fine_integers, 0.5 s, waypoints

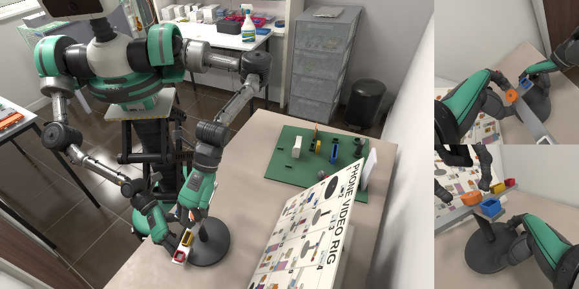R 528 277 30, -2 72 -69, 99 11 9, 72, tips 16 3 124, 24 90 126, 6 91 125, -10 40 66, -21 39 60. L 524 326 162, -1 1 -100, -88 48 1, 44, tips 15 -17 124, 24 -76 126, 6 -76 125, -10 -41 65, -22 -39 59. Base. Camera 869 475 721, -72 -14 -68, -7 99 -12
52778,27696,2991,-16278,-18847,-7850,7206,1627,338,12407,2358,9029,12555,586,9060,12523,-983,4009,6608,-2136,3929,5960,52404,32606,16241,15958,-27017,-150,4449,1453,-1684,12407,2396,-7648,12572,648,-7619,12526,-978,-4083,6533,-2164,-3903,5910,0,0,0

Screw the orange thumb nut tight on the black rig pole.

52781,27641,2329,-16327,-18979,-7907,7558,568,-41,12346,2356,9047,12553,584,9076,12524,-950,4023,6571,-2067,3935,5884,52494,32523,15257,23393,-20903,84,4436,1466,-1689,12409,2398,-7630,12570,651,-7612,12529,-978,-3984,6590,-2143,-3905,5914,-10,-2,2
